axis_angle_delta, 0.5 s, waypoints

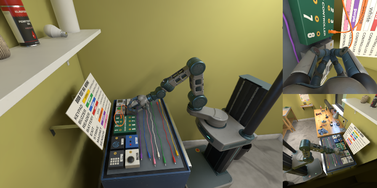R 687 -203 1042, 86 -14 -48, 23 -75 62, 4, tips 0 -12 158, 13 0 158, 0 12 158, -11 0 159. Base. Camera 771 561 1676, -19 -81 -55, -97 23 -1

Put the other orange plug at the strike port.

position: -0.4 0.1 -0.9; rotation: -0.68 0.73 -0.09 0.2; gripper: 0.0; thumb: 0.0 2.3 -1.5; index: -3.4 0.0 -2.5; middle: 0.0 -3.3 -2.4; ring: 3.4 0.0 -2.6
base: 0.0 0.0 0.0
